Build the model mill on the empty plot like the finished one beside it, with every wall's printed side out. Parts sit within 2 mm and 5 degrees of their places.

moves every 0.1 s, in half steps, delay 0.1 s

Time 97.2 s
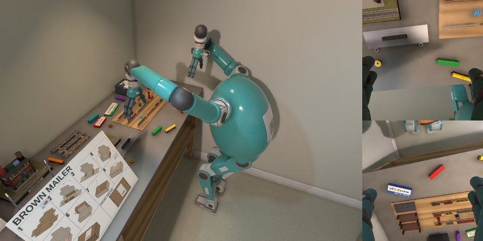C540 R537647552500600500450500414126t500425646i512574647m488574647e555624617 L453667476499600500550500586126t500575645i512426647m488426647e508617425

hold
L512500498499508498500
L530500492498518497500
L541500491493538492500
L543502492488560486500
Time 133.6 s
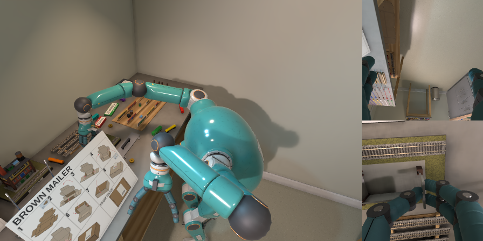C540 R398702439496599490463489408000t500494645i512507646m488507646e454650498 L487668336489588453597500477126t500575645i512426647m488426647e544618308

R503514501498498501500
R501512502
R500508500
R500504500
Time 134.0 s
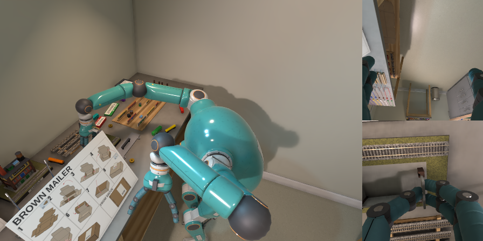C540 R398705439496599489464488407000t500494645i512507646m488507646e454652499 L487668336489588453597500477126t500575645i512426647m488426647e544618308

hold
hold
R500506500
R500514500
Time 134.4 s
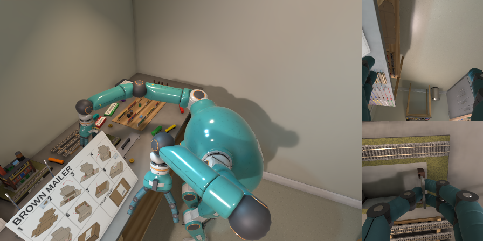C540 R398706439496599489464488407000t500494645i512507646m488507646e454652499 L487668336489588453597500477126t500575645i512426647m488426647e544618308

R500524500
R500526500t500519489i500484492m500484492
R500518500t500507497i500494498m500494498
R500508500t500499500i500501500m500501500
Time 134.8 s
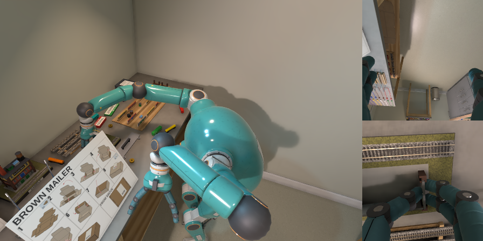C540 R398711439496599489464488407000t500493645i512508646m488508646e454654499 L486668336489588453597500477126t500575645i512426647m488426647e543618308

Rt500498500i500502500m500502500
Rt500497500i500503500m500503500
Rt500496500i500504500m500504500
Rt500493500i500506500m500506500
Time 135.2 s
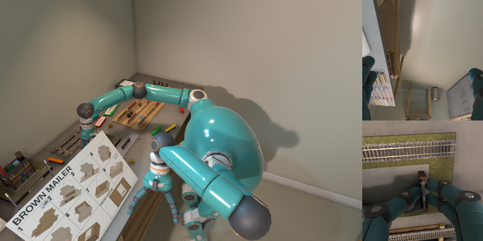C540 R398711439496599489464488407004t500490645i512511646m488511646e454654499 L487668336489588453597500477126t500575645i512426647m488426647e544618308

Ri500504500m500504500
R500494500
R500480500
R505466504
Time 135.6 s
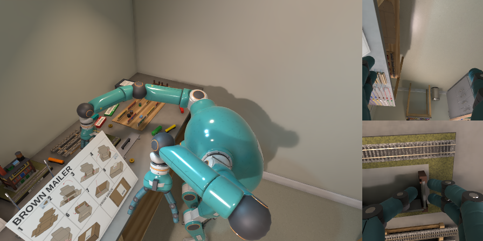C540 R398709439496599489464488407014t500484645i512515646m488515646e454654499 L487668336489588453597500477126t500575645i512426647m488426647e544618308

R520460523500494500500
R538464547500484500500
R557478573501470497500
R572492588501454497500
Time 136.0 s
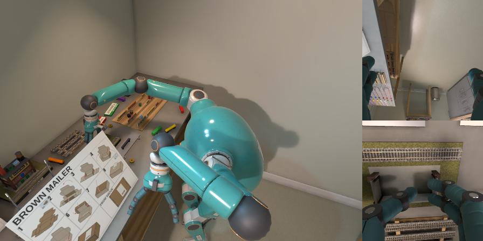C540 R406702449497599489475488404014t500484645i512515646m488515646e457650512 L487668336489588453597500477126t500575645i512426647m488426647e544618308

R579500596502440499500
R580502597502430499500
R578502598502426499500
R577502597501428497500
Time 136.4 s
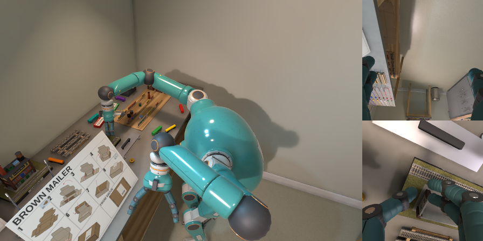C540 R423702470502599489524489404014t500484645i512515646m488515646e468650536 L487668336489588453597500477126t500575645i512426647m488426647e544618308

R580502597503428496500
R580502597503428498500e576490579
R577504592502428499500e581486571
R571504586502432499500e580488561
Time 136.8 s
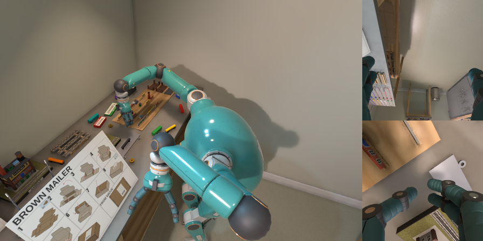C540 R440702491506600493570491430014t500484645i512515646m488515646e485648553 L487668336489588453597500477126t500575645i512426647m488426647e544618308

R562506578502440499500e576488549
R550508561500454500500
R536518544502472499500
R523520528502486499500
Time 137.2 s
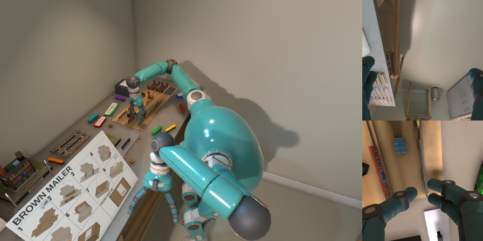C540 R451705505507600496590492458014t500484645i512515646m488515646e499646562 L487668336489588453597500477126t500575645i512426647m488426647e544619308

R510514513
R502504503500498500500
hold
hold
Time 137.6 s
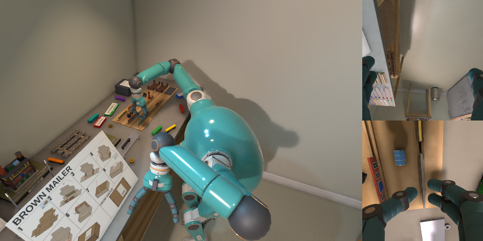C540 R453706507508600497591492460014t500484645i512515646m488515646e501646563 L487668336489588453597500477126t500575645i512426647m488426647e544619308

R502512499
R504524500
R504532503
R501530502
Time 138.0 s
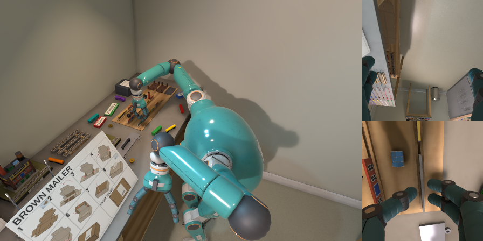C540 R453711507508600497591492460014t500484645i512515646m488515646e501647563 L487668336489588453597500477126t500575645i512426647m488426647e544619308

R500520500
hold
hold
Rt500504500i500496500m500496500
Ri500495500
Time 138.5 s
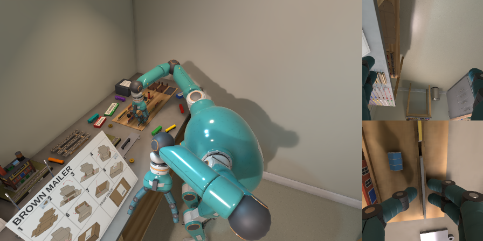C540 R453713507508600497591491460014t500484645i512515646m488515646e501647563 L487668336489588453597500477126t500575645i512426647m488426647e544619308

Rt500504500m500496500
Rt500504500i500495500m500495500
Rt500504500i500495500m500495500
Rt500504500i500495500m500495500
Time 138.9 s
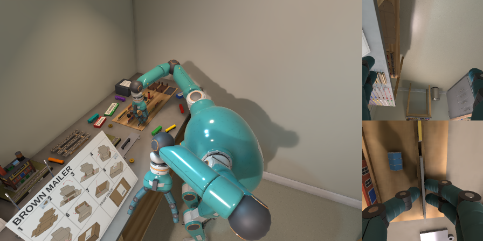C540 R453713507508600497591491460003t500489645i512509647m488510647e501647563 L487668336489588453597500477126t500575645i512426647m488426647e544619308

Rt500502500i500495500m500495500
Rt500509496i500493497m500493497
Rt500519489i500485492m500486492
Rt500527483i500480488m500480488
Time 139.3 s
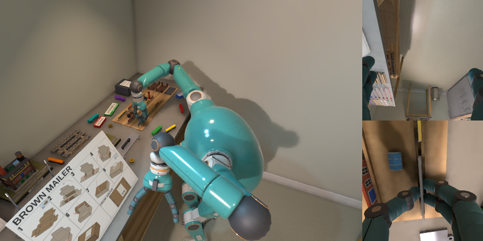C540 R454713507508600497591491460000t500491645i512506647m488507647e501647563 L487668336489588453597500477126t500575645i512426647m488426647e544619308

Rt500525484m500481489
R500498500t500525485i500479489m500480490
R500484500
R498464497
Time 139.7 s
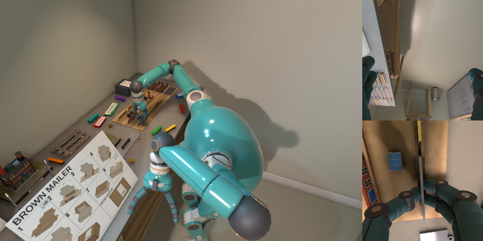C540 R454713507508600497591491460000t500492644i512506646m488506646e501647563 L487668336489588453597500477126t500575645i512426647m488426647e544619308

R487450485
R474444466
R449458437500498500500
R428480409e397512434
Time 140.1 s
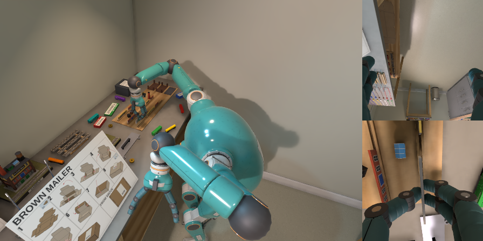C540 R449702502508600497591492460000t500492644i512506646m488506646e492647559 L487668336489588453597500477126t500575645i512426647m488426647e544618308

R419492396501498502500e392510418
R418492395
R419494396501498502500
R420496398501498502500
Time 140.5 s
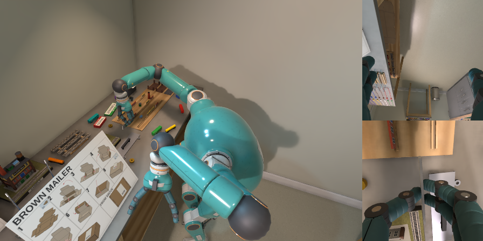C540 R432700480508600498592492462000t500492644i512506646m488506646e470649539 L487668336489587453597500477126t500575645i512426647m488426647e544618308

R420494398
R424494405500498504500
R434498415
R445504430
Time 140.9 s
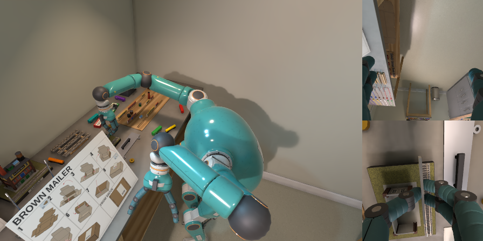C540 R416699458507600498593493463000t500492644i512506646m488506646e458650515 L486668336489587453597500477126t500575645i512426647m488426647e544618308

R461514451
R475522473501500502500
R489516488
hold
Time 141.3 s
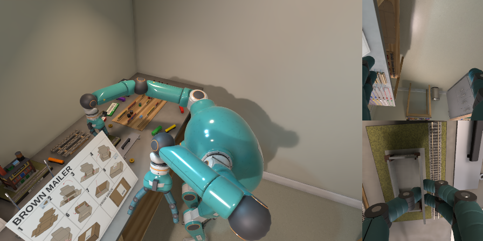C540 R408702449506600499593494463000t500492644i512506646m488506646e455652505 L487668336489588453597500477126t500575645i512426647m488426647e544618308

R500500500
hold
hold
R498506501
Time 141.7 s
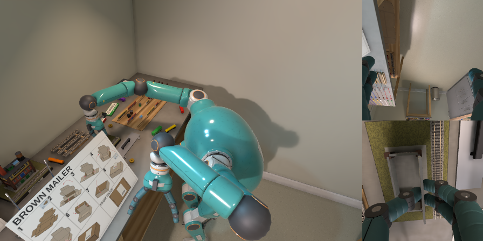C540 R408702449506600499593494463000t500492644i512506646m488506646e455652505 L487668336489588453597500477126t500575645i512426647m488426647e544618308

R499514503499498498500
R501516502498498497500
R500514500498500497500
hold
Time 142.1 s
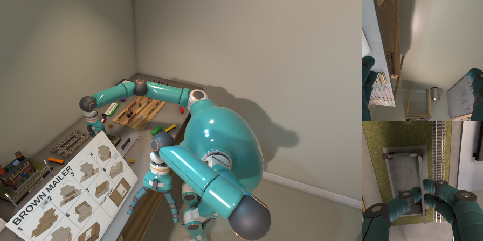C540 R408705449508600498593492464000t500492644i512506646m488506646e455654505 L487668336489588453597500477126t500575645i512426647m488426647e544618308

hold
hold
R500506500
R500514500
R500524500
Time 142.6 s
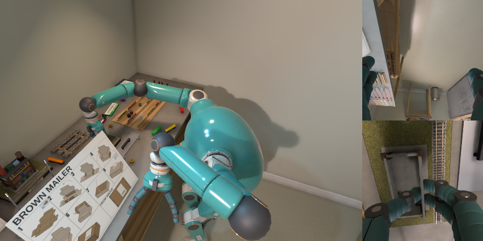C540 R408706449508600498593492463000t500492644i512506646m488506646e455655505 L487668336489588453597500477126t500575645i512426647m488426647e544618308

R500526500t500519490i500484492m500484492
R500518500t500507497i500494498m500494498
R500508500t500499500i500501500m500501500
Rt500498500i500502500m500502500
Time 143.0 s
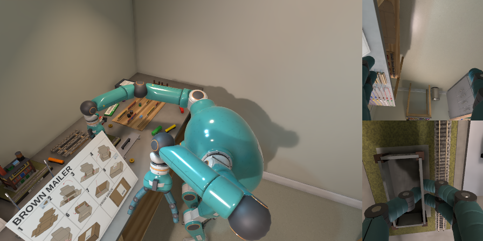C540 R408710449508600498593492463000t500492645i512507647m488507646e455657505 L487668336489588453597500477126t500575645i512426647m488426647e544618308

Rt500497500i500503500m500503500
Rt500496500i500504500m500504500
Rt500494500i500507500m500506500
Rt500496500i500505500
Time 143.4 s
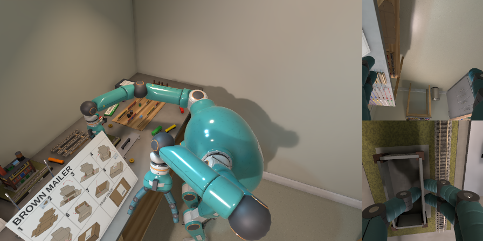C540 R408711449508600498593492463006t500488645i512510647m488510646e455657505 L487668336489588453597500477126t500575645i512426647m488426647e543618308

R500490500
R500472500t500499501
R500460500i500501500m500501500
R500456500
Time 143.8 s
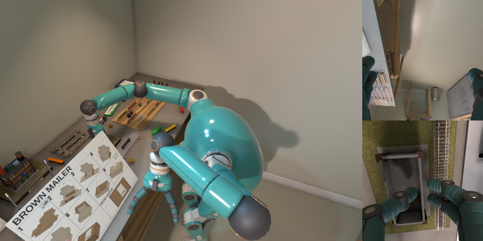C540 R408707449508600498593492464013t500484645i512514647m488514646e455654505 L486668336489588453597500477126t500575645i512426647m488426647e544618308

R500466500
R500482500
hold
hold
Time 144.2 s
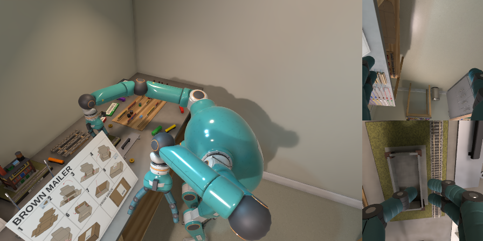C540 R408701449508600498593492463014t500484646i512515647m488515646e455652504 L487668336489588453597500477126t500575645i512426647m488426647e544618308

hold
Rt500497501i500503501m500503501
Rt500483505i500517505m500517505
Rt500463505i500533504m500538505
Rt500453501i500549500m500546501
Rt500459496i500540497m500543496
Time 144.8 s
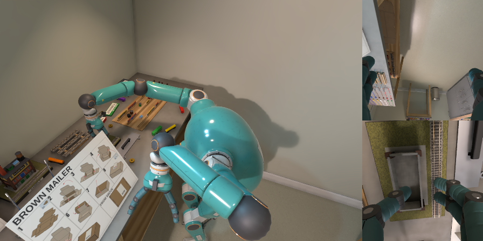C540 R408701449508600498593492463060t500460651i512536652m488539652e455652504 L487668336489588453597500477126t500575645i512426647m488426647e544618308

Ri500530495m500527494
Rt500486495i500514496m500514496
hold
hold
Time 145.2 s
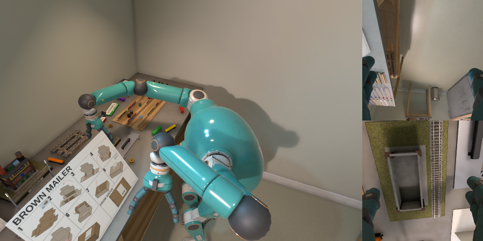C540 R408701449508600498593492464126t500427646i512572647m488573647e455652504 L487668336489588453597500477126t500575645i512426647m488426647e544618308

R501484502t500499500
R503468510t500505500i500496500m500496500
R513464539t500506502i500497501m500497501
R524474571t500513504i500491503m500491503
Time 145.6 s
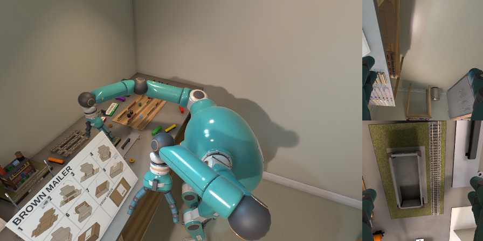C540 R409697450508600498593492464126t500427646i512571647m488571647e456649508 L487668335489588453597500477126t500575645i512426647m488426647e544618308

R533486603t500504500i500496500m500497500
R539496618t500505499i500493499m500494499
R541500626t500504497i500493498m500494498e557490613
R543500625502500499500t500501500i500501500m500501500e562488603
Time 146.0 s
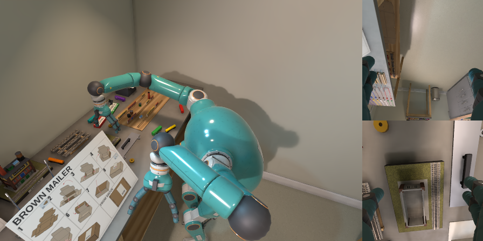C540 R416694473507600498593492464112t500435647i512564648m488565648e465648531 L486668336489588453597500477126t500575645i512426647m488426647e544618308

R543500625503502501500t500512502i500492502m500492502
R542502623t500502499i500494499m500495499
R541498626t500508499i500492499m500492499
R542500623501500502500t500505498i500493498m500494498
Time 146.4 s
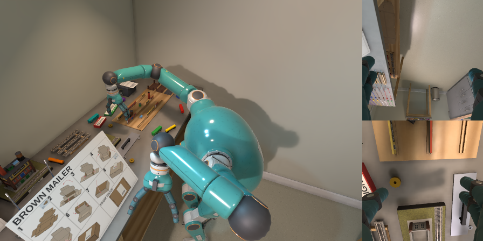C540 R425694501506600498592494463097t500442647i512556648m488558648e482647551 L486668336489588453597500477126t500575645i512426647m488426647e544618308

R543500625t500507499i500491499m500491499
R542500623501502502500t500506500i500493500m500489500
R541500626t500506500i500495500m500489497
R541500626t500507499i500491494
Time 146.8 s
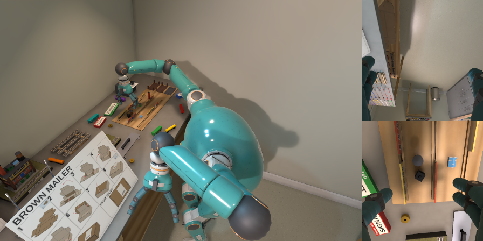C540 R434694528504600499592495462081t500450646i512548646m488548647e501645563 L487668336489588453597500477126t500575645i512426647m488426647e544618308

R541500626501500502500t500507496i500488488m500489488
R542500623t500507493i500493493m500495493
R543498625501502502500t500507491i500496493m500496493
R542498623t500505493m500499497
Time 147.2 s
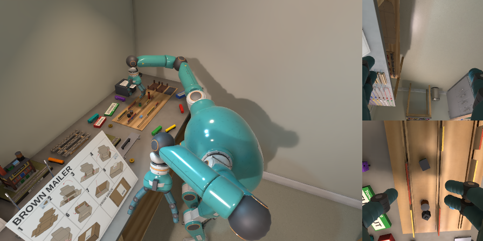C540 R443694556503600498592496461061t500459641i512537638m488536637e517641567 L487668336489588453597500477126t500575645i512426647m488426647e544618308

R541500626504502503500t500504495
R541500626t500504498i500498500m500498500
R542500623501500502500t500504502i500495499m500495499
R542500623501500502500t500498502i500500501m500500499
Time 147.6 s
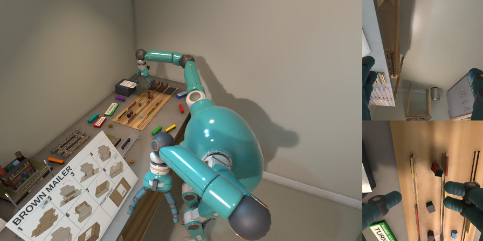C540 R451694584502600499592498460053t500465634i512535635m488535635e524639568 L487668336489588453597500477126t500575645i512426647m488426647e544618308

R540508624t500499501i500500499m500501500
R539516618503500501500t500499497i500502500m500503500
R532528601t500500497
R527536581503500501500i500501500
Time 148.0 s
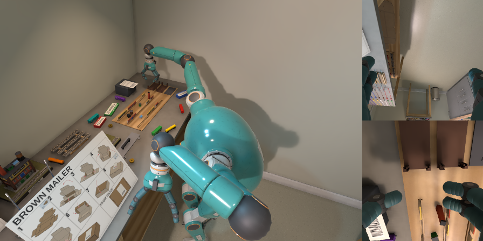C540 R460697610501600500592499460053t500464635i512534634m488535635e521642568 L487668336489588453597500477126t500575645i512426647m488426647e544618308

R517540555
R510538534
R503524514
R500508504
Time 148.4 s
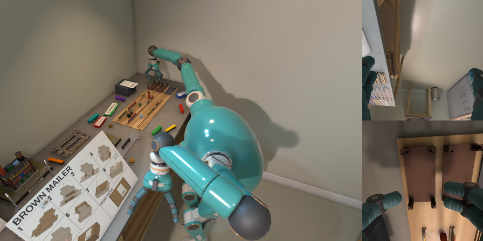C540 R463705621500600500592500460054t500464633i512534634m488535635e517645568 L487668336489588453597500477126t500575645i512426647m488426647e544618308

hold
hold
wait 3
R499498498
hold
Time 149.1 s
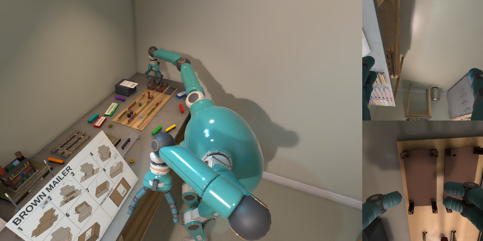C540 R463705621500600500592500460054t500464633i512534634m488535635e517645568 L487668336489588453597500477126t500575645i512426647m488426647e544618308

hold
hold
R498512501
R496524500
R496542500498500501500
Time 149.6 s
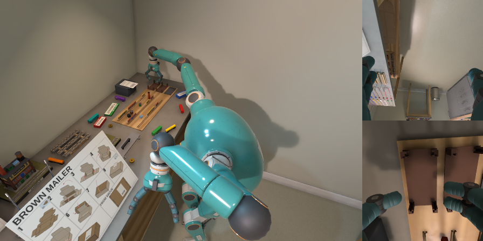C540 R463707621500600501592500460054t500464633i512534634m488535635e517646568 L487668336489588453597500477126t500575645i512426647m488426647e544618308

R498552501
R500550500
R500538500
R500520500
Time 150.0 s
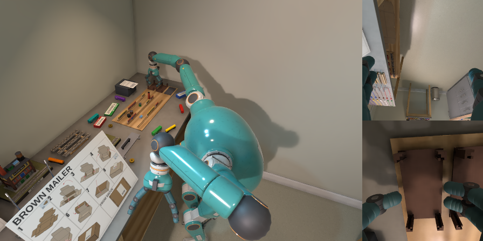C540 R463717621500600500592500460054t500464633i512534634m488535635e516648569 L487668336489588453597500477126t500575645i512426647m488426647e544618308

R500506500
hold
Rt500502498m500496496
Rt500502500i500499500m500498500
Rt500504499i500497499m500497500
hold
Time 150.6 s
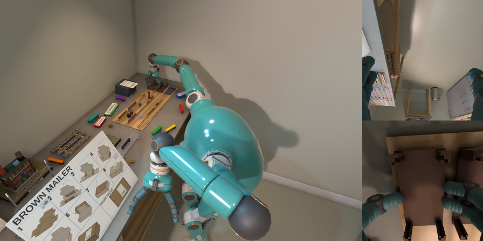C540 R463718621500600500592500460051t500466633i512534634m488533633e515648569 L487668336489588453597500477126t500575645i512426647m488426647e544618308

Ri500497499m500498500
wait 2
Rt500502499m500498499
R500500500
Ri500498499
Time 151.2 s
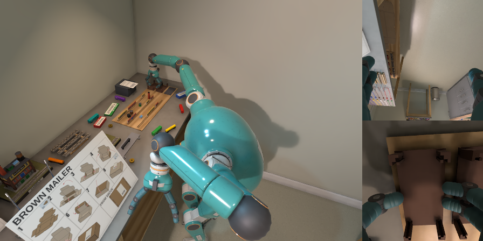C540 R463718621500600500592500460049t500467632i512532633m488532633e515648569 L487668336489588453597500477126t500575645i512426647m488426647e543618308

R500498500t500504499m500498499
Ri500497499m500497499
R500496500t500505498i500496498
R500496500m500496499
R500494500t500506497i500495498m500495498
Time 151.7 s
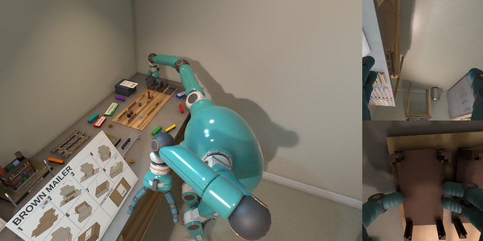C540 R463718621500600500592500460049t500467632i512533633m488532633e516648569 L487668336489588453597500477126t500575645i512426647m488426647e544618308

R500488500t500507497
R500478500
R498460497
R495446487
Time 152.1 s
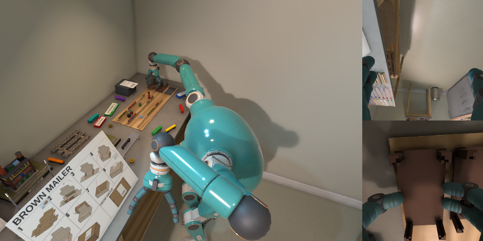C540 R463714621500600500592500460049t500467632i512533633m488533633e516647569 L487668336489588453597500477126t500575645i512426647m488426647e544618308

R482446455
R468454419
R459466395
R454478386
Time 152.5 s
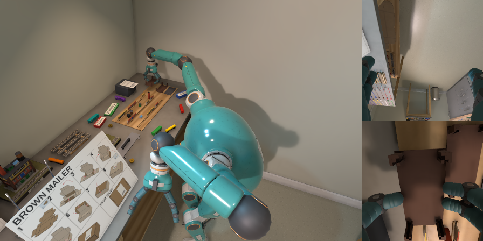C540 R458703608500600500592500460049t500467632i512533633m488533633e522641568 L487668336489588453597500477126t500575645i512426647m488426647e544618308

R453488384
R452494382
R451498381
R451500381500498500500
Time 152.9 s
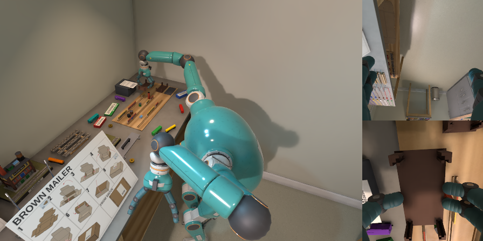C540 R448700583500600500592500460049t500467632i512533633m488533633e521640568 L487668336489588453597500477126t500575645i512426647m488426647e544618308

R450502379
R451502381
R452502382e440518488
R452502382497498499500
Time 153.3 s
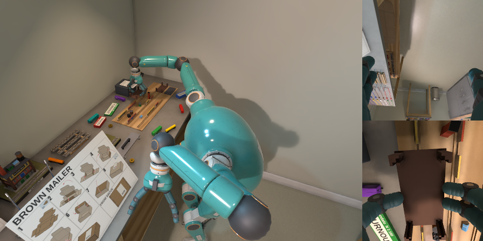C540 R437700556500600501592500461049t500467632i512533633m488533633e510645566 L487668336489588453597500477126t500575645i512426647m488426647e544618308

R451502381
R452504382
R451502381
R452502382498498501500
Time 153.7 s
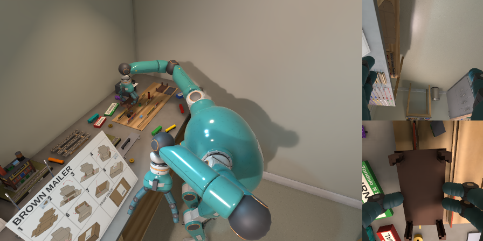C540 R427701530501600500592500462049t500467632i512533633m488533633e493650560 L487668336489588453597500477126t500575645i512426647m488426647e544618308

R452502378
R454504381
R451504381
R451502381e422506415
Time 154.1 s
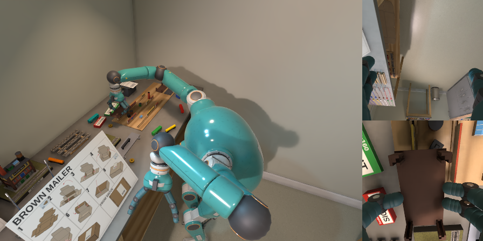C540 R417701504501600500593499463049t500467632i512533633m488533633e475654546 L487668336489588453597500477126t500575645i512426647m488426647e544618308

R451502381501498502500e430500408
R452502382
R453502384
R457502391
